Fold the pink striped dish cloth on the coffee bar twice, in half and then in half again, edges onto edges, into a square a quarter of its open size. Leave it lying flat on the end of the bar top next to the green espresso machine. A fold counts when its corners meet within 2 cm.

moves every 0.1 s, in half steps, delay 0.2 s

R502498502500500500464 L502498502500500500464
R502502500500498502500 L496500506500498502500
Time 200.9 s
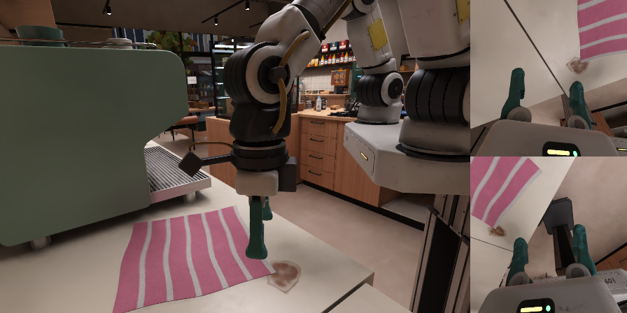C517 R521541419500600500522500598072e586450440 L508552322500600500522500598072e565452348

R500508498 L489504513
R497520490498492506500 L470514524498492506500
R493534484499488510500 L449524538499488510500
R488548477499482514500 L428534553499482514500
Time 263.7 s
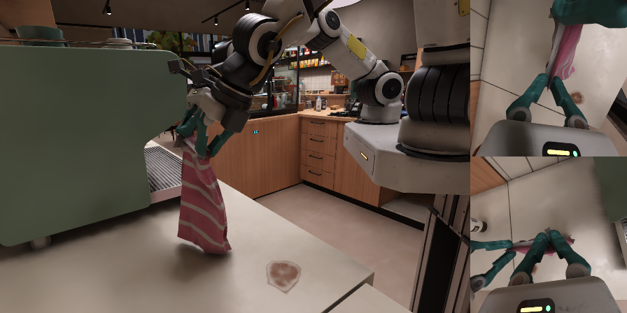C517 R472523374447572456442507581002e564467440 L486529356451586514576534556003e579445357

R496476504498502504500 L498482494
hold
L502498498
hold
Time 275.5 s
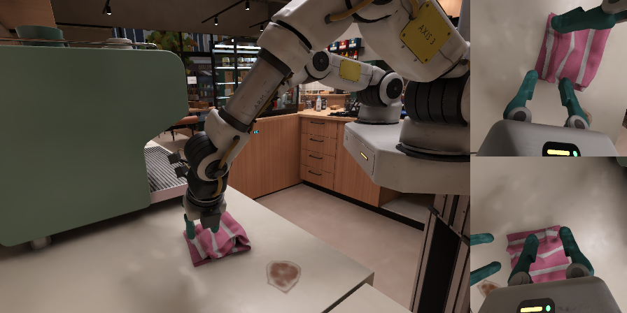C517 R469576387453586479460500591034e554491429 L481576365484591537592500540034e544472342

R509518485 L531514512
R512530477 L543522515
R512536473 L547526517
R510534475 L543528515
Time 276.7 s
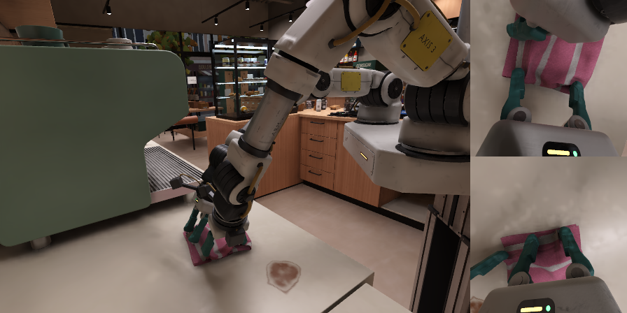C517 R470590381453586479459500591034e553503424 L491589368484591538592500540072e543476339

hold
R502502504
R502500502 L502498502
R504486504 L502486502
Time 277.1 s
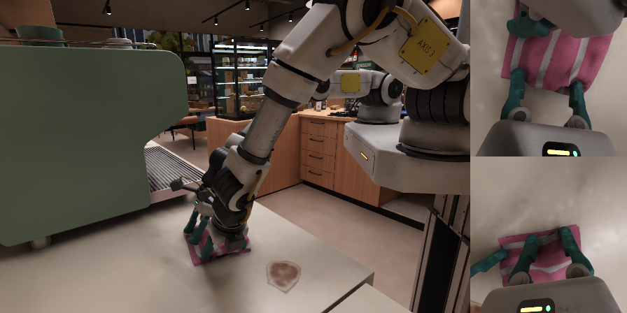C517 R470591381453586479459500591034e553505424 L491592368484591538592500540072e542479338

R506468506502500500511 L504472502
R515454507 L508462503
R525450510 L512460505
R548464523502500496500 L515470507
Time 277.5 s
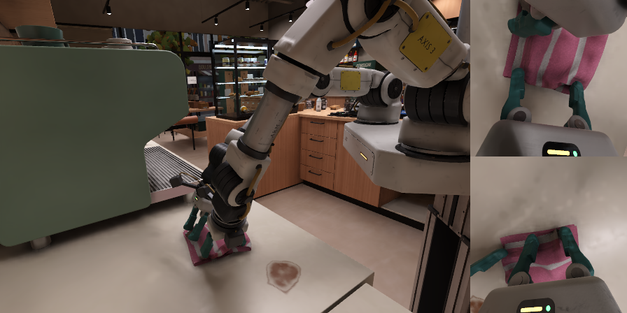C517 R470587382453586479459500591034e553502424 L491589368484591538592500540072e543477339

R571482533501500492500 L515482507
R583494540503500492500 L515494507
R585498540503500492500 L515498507
R581502538503500492500 L515500507
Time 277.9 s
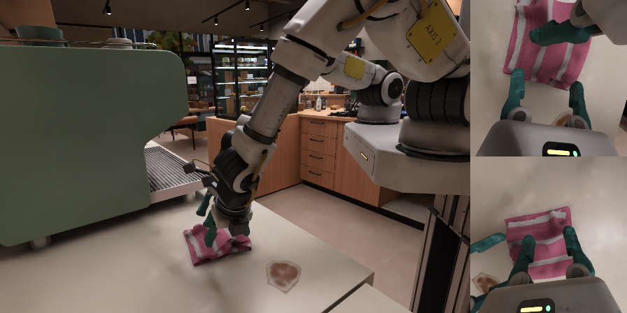C517 R480581386456587480460500591045e556488426 L493584369484591537592500540072e546472340

R570506531503500492500 L515504507
R546516521 L512510505
R527524512 L510518505
R513530507 L508522503
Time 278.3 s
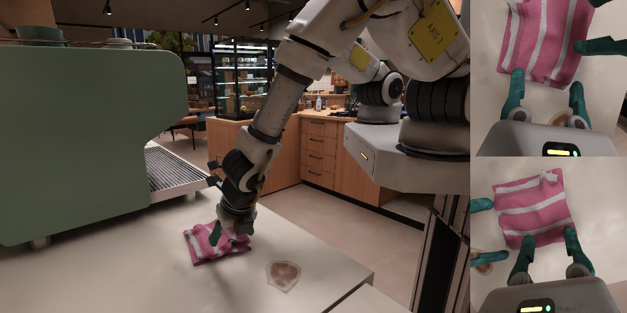C517 R494582393459590482460500591045e561477427 L496585370484591538592500540072e546471339

R508530503 L506524504
R506528504 L506524502
R508524503 L506520502
R506514502 L504512502
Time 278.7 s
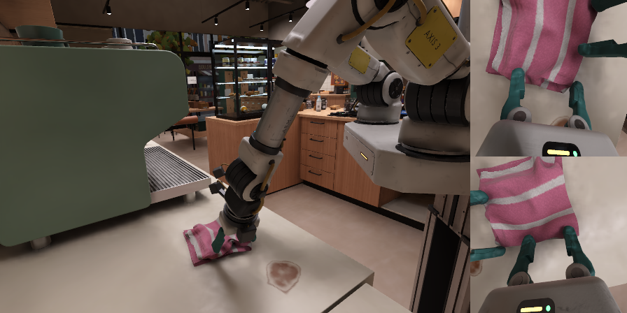C517 R497589394460590482460500591045e561479425 L497589371484591538592500540072e545474338

R504506502
hold
R502496502 L502496502
R502484502 L502484500
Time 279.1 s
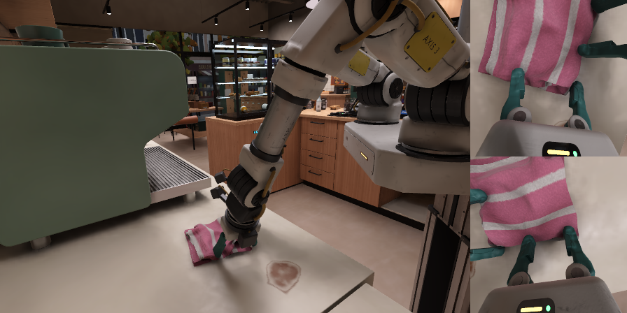C517 R497591395460590482460500591045e560481424 L497592371484591538592500540072e543477337

R504468506 L504468500
R505452512 L504450498
R509446517500502500500 L504440498498500500500
R510444533500504498500 L499434492494500498500e525450534
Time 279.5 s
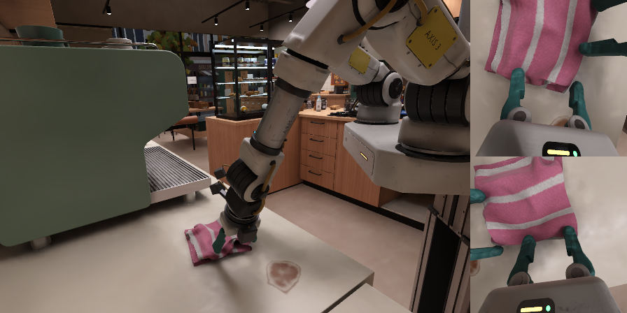C517 R497587395460590482460500591045e561479425 L497588371484591537592500540072e545474338

R514446551502506496500 L497434486492500497500e525450546
R517448571502508494500 L493428480488500495500e527452548
R520452583504510494500 L494428476485500493500
R520456583504510494500 L494430474483500493500
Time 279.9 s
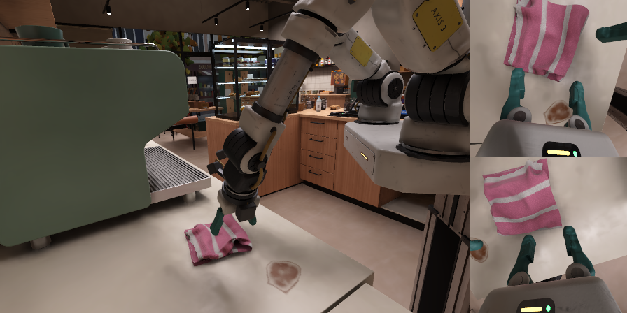C517 R499576402461591484462500593045e564470431 L497575368485593534592501540072e550464344

R519462573502508494500 L494440478485500493500
R516472553502506496500 L495454484490500495500
R511482535502504496500 L497470490494500496500
R505492516
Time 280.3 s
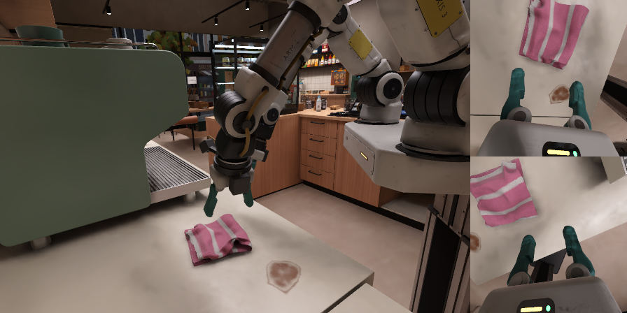C517 R503568418464592488468500595045e569461441 L495562363489596524592500540072e556457351

R503496508 L502496498
hold
hold
hold
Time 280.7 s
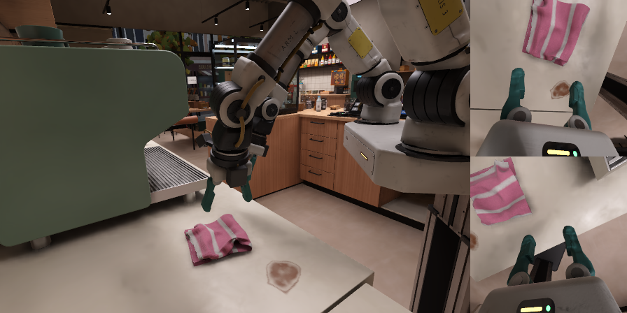C517 R504567421465593489469500595045e571459445 L495560362490597522592500540072e558455353

L495506510500500500460
L481518521500500500460
L465536539500500500460
L450548552
L440558562
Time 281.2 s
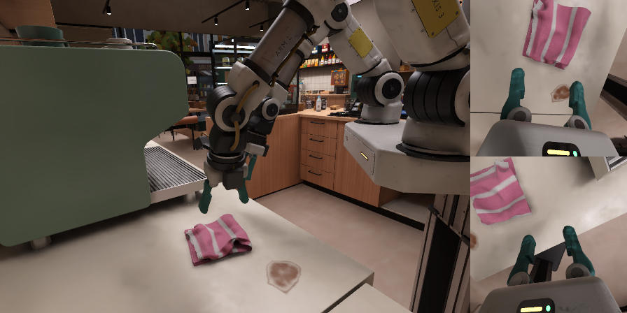C517 R504567421465593489469500595045e571459445 L492562365490597522592500540072e555457353

L438560565500500502460
L442560562
L450556554
L465550541
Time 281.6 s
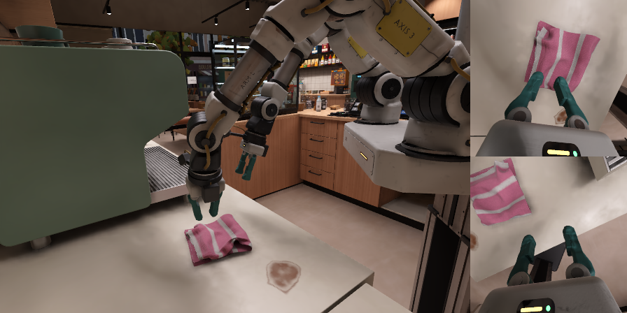C517 R504567421465593489469500595045e571459445 L480574377491597522592499540013e543468357

L478546530
L487538521
L491530515
L495522512
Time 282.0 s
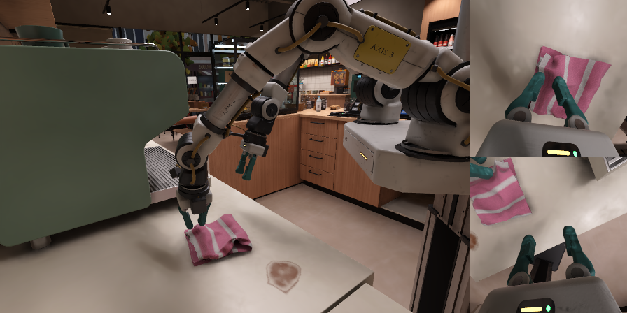C517 R504567421465593489469500595045e571459444 L473585384491597522592499540013e536479362

L497520510
L497518510
L497516508
L498510506
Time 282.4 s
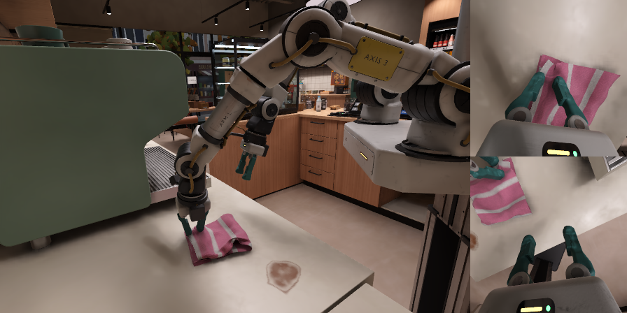C517 R504567421465593489469500595045e571459444 L471590386490597522592500540013e533485364

hold
hold
hold
hold
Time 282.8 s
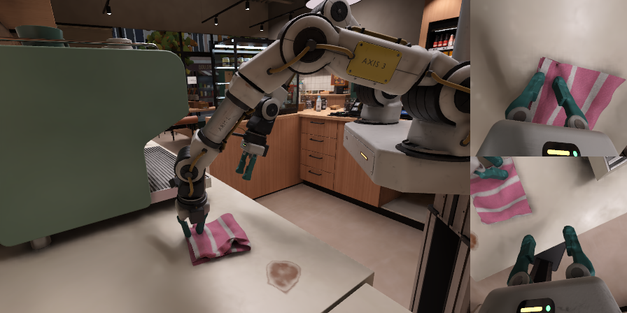C517 R504567421465593489469500595045e571459444 L471591387490597522592500540013e532487364

L502498502
L502484500
L504466498
L509454487502500502500
L516454473504500502500
L528464448508500503500
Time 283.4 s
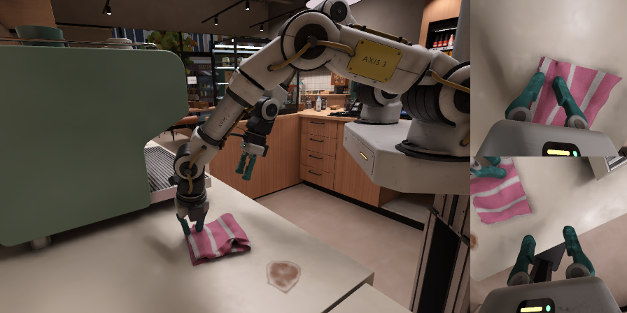C517 R504567421465593489469500595045e571459445 L471589387490597522592500540013e533485364

L535476429510500505500
L538482421512500505500
L539484425512500505500
L532488442510500503500
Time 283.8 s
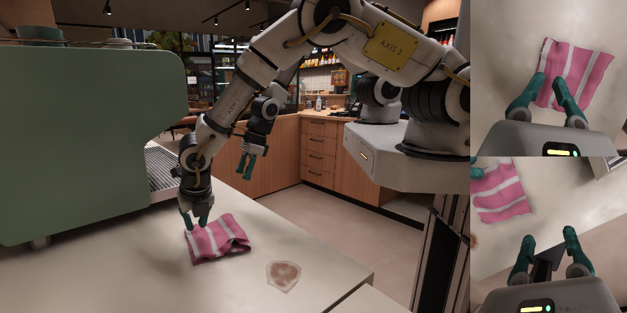C517 R504567421465593489469500595045e571459445 L475582378488596527592501540013e538477355

L521492462508500503500
L511494483
hold
hold
